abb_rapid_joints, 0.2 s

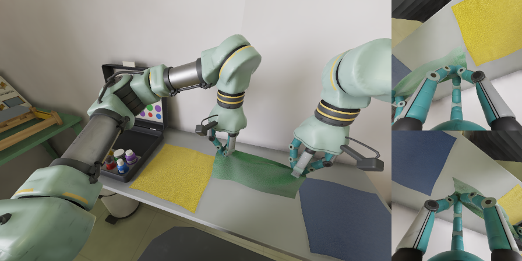R joints 117 33 -96 109 150 -111 19, 433 -134 171, 0 0 -100, -3 100 0, 7, tips 0 -7 147, 15 9 146, -7 7 147. L joints 100 22 -72 105 -128 137 126, 434 64 172, 1 0 -100, -2 100 0, 1, tips 0 3 148, 5 -7 148, -13 -8 145. Torso joints 244. Base. Head 20 36. Camera 108 29 476, 76 28 -59, 34 -94 0
T_ROB_R: MoveAbsJ [117.0,33.5,-96.3,109.0,150.1,-111.1,19.1], vmax, fine, tool0;
T_ROB_R: g_MoveTo 7.0;
T_ROB_R: Set_thumb [0.0,-7.0,147.2];
T_ROB_R: Set_index [15.0,8.5,145.7];
T_ROB_R: Set_middle [-7.4,7.0,147.3];
T_ROB_L: MoveAbsJ [99.7,21.8,-72.3,104.9,-127.8,137.3,126.1], vmax, fine, tool0;
T_ROB_L: g_MoveTo 1.3;
T_ROB_L: Set_thumb [0.0,2.7,147.8];
T_ROB_L: Set_index [4.7,-6.9,148.2];
T_ROB_L: Set_middle [-12.7,-7.8,145.2];
Set_torso [244.4];
Set_base [0.0,0.0,0.0];
Set_head [20.0,36.1];

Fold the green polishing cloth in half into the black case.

T_ROB_R: MoveAbsJ [116.3,28.8,-96.2,103.8,149.9,-111.1,18.6], vmax, fine, tool0;
T_ROB_R: g_MoveTo 3.7;
T_ROB_R: Set_thumb [0.0,-4.4,146.1];
T_ROB_R: Set_index [15.9,9.5,146.7];
T_ROB_R: Set_middle [-5.4,3.0,146.3];
T_ROB_L: MoveAbsJ [101.2,25.3,-73.6,103.5,-126.9,137.0,121.5], vmax, fine, tool0;
T_ROB_L: g_MoveTo 0.0;
T_ROB_L: Set_thumb [0.0,-9.0,141.5];
T_ROB_L: Set_index [-7.3,4.3,139.6];
T_ROB_L: Set_middle [-5.2,-3.4,141.6];
Set_base [0.0,0.1,0.0];
